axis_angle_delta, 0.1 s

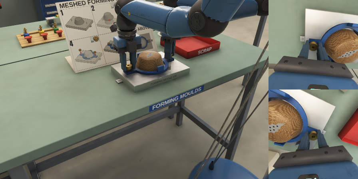R 421 -107 59, 0 0 -100, 4 -100 0, 29. L 520 71 60, 0 0 -100, -55 -83 0, 29. Base. Camera 87 752 478, 43 -72 -55, -86 -50 -2

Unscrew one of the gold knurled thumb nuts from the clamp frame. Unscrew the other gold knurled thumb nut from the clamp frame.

right position: 0.0 0.0 0.0; rotation: 0.00 0.00 -1.00 3.0; gripper: 3.9
left position: 0.0 0.0 0.2; rotation: 0.00 0.00 -1.00 3.0; gripper: 4.4
base: 0.0 0.0 0.0
